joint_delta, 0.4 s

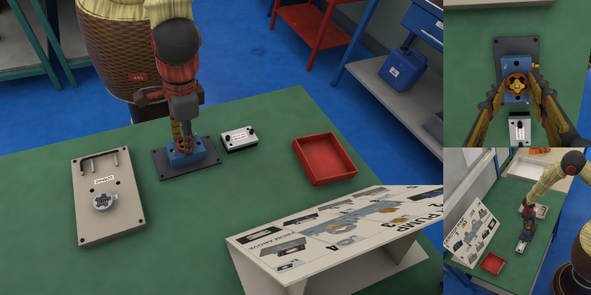R joints -17 22 31 101 0 26 -89, 524 149 73, 1 0 -100, -96 -27 -1, 43. Torso joints 325. Base. Camera 953 166 619, -59 11 -80, 11 99 5

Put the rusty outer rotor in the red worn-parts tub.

R500501499498499503501490 B500500500
